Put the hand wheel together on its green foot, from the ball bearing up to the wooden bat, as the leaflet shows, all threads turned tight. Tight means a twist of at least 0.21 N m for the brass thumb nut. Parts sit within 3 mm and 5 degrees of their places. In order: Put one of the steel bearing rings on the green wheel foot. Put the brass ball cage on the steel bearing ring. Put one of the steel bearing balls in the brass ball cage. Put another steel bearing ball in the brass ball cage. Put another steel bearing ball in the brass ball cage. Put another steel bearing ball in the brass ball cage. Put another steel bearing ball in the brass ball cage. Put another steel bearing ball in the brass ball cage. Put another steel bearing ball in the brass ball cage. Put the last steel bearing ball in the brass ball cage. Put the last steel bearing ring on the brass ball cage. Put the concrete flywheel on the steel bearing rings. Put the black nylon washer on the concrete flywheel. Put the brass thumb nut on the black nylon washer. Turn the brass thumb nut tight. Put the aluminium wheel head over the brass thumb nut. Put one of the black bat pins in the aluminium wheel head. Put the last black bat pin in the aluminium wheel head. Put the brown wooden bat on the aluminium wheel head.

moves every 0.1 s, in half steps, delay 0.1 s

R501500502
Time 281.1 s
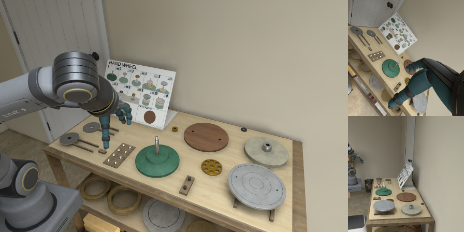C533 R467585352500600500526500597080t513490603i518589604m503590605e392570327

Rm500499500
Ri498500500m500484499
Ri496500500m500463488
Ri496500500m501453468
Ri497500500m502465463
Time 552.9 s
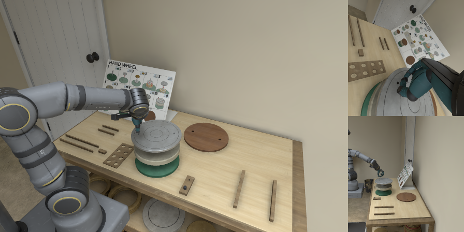C533 R468632418501600501489499599002t516527590i515547592m505537553e416565343

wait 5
R504500501
hold
hold
hold
R500500500
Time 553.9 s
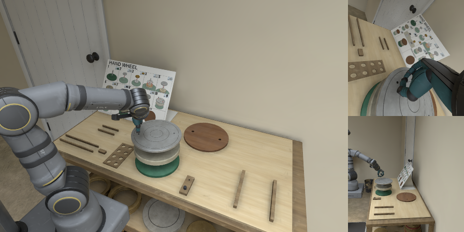C533 R468632418501600501489499599002t516527590i515547592m505537553e416565343

hold
R501502502
R501504502502500499500
R501508504503500497500
R501508502505500496500
R503508503
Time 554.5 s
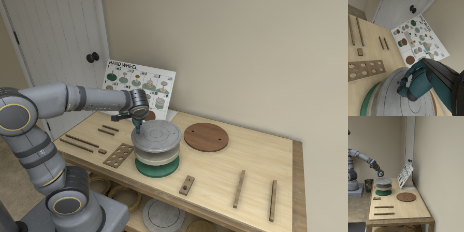C533 R468633418502600502489498599002t516527590i515547592m505537553e416565343

R502510501503500497500
R502510501
R501510502501500498500
R501508502
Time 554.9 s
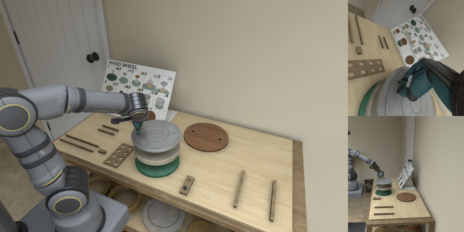C533 R468634418503600504489497599002t516527590i515547592m505537553e416565343

R501506502
R502504499
R502504499
R502504499
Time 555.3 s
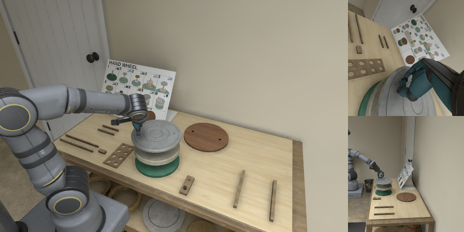C533 R468636418504600504489496599002t516527590i515547592m505537553e416565343

R501504502
hold
R501504502
hold
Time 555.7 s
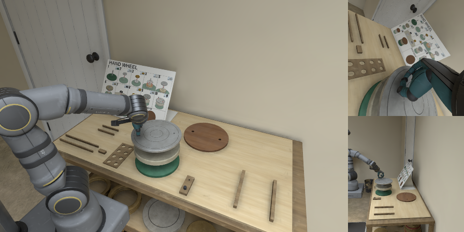C533 R468636418504600504489496599002t516527590i515547592m505537553e416565343

R502506499
R502506499
R502508499t500506498
hold
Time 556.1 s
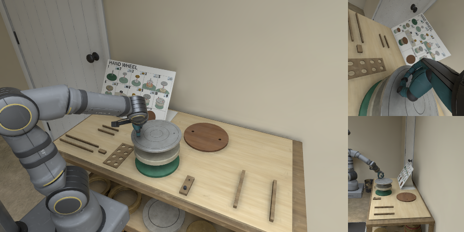C533 R468637418504600504489497599002t516527590i515547592m505537553e417565343

hold
hold
R501500502t500505498i501495497
Rt500502499i500498499
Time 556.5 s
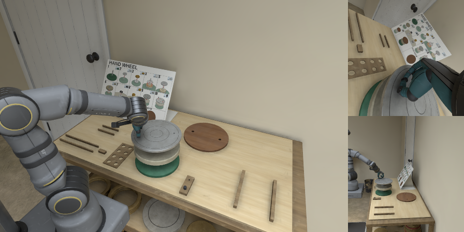C533 R468638418504600504489497599003t516527590i515547592m505537553e417565343

Rt500499500i500501500
Rt500498500i500501500
Rt500498500i500502500
Rt500497500i500502500
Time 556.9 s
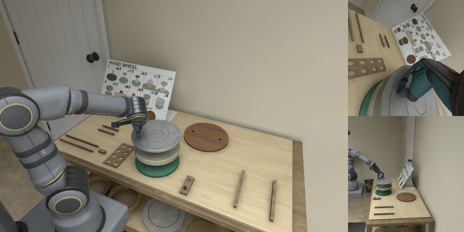C533 R468638418504600504489497599005t516525590i515548592m505537553e417565343

Rt499495500i499507499m500500501
Rt499495500i499509499m500499505
Rt499498501i499507500m500500505
Rt499500500m500500505
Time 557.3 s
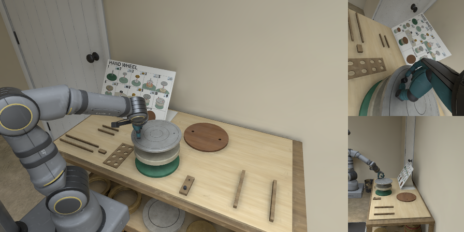C533 R468638418504600504489497599014t515520590i514556591m505537556e417565343

R502498499m500500505
R502484499t500501500
R507466496500502500500
R527454479500506500500m500500501e482506501
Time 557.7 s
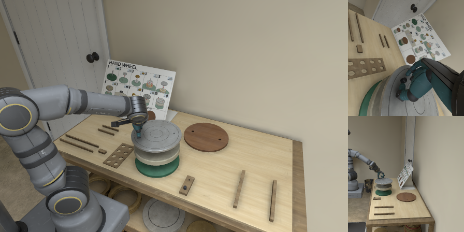C533 R468636418504600504489496599014t514521590i514558592m505536562e417565343

R551452460498512501500e487504504
R574456440499518502500e496502507
R588462425499522502500e509498508
R596472417499524502500e519494509
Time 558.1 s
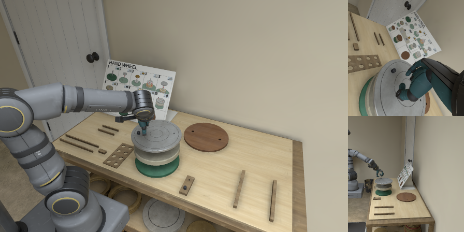C533 R477628411503600503497497600013t514521591i514558592m505536562e414566343

R597484412499526502500e528492508
R595504413497526503500e538492507
R592524416497528503500
R583554427497526503500
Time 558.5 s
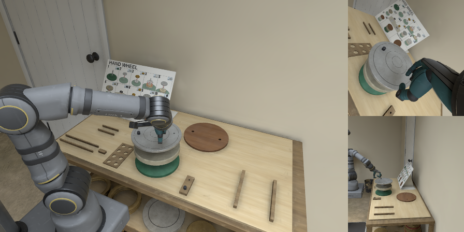C533 R494626395502600503512497599013t514521591i514558592m505536562e419565345

R574580440498526501500
R564600456498526501500
R556608464498526501500
R548604471498524501500
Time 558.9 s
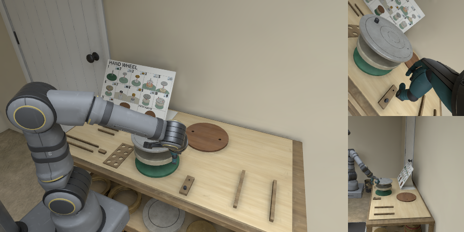C533 R506640385500600501528498596013t514521591i514558592m505536562e429564345

R539594476498520501500
R530574481498516501500
R523554487498512501500
R514530492
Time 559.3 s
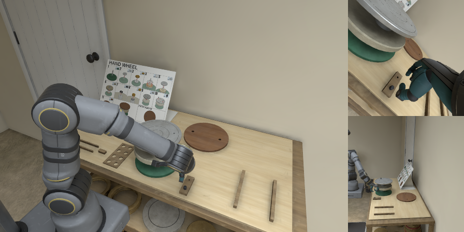C533 R513656380499600501539500592013t514521591i514558592m505536562e441565345

hold
hold
hold
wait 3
R499518502
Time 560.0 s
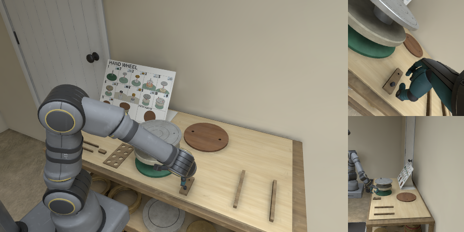C533 R514658379500600500541500591013t514521591i514558592m505536562e444565345

R499538504
R499558504
R501562504499500498500
R501554502
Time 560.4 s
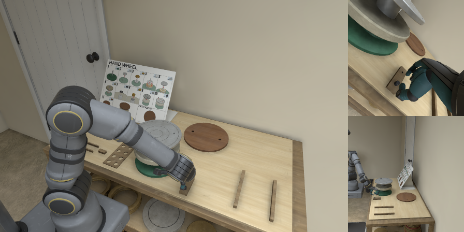C533 R514665380499600500541500591013t514521591i514558592m505536562e448566346

R501540502
R500522500
R500510500
hold
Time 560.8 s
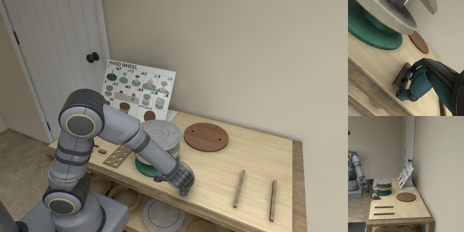C533 R514672380500600500541500591013t514521591i514558592m505536562e453568346

hold
Rt500503500i500497500
Rt500505500i500495500
hold
Ri500495500
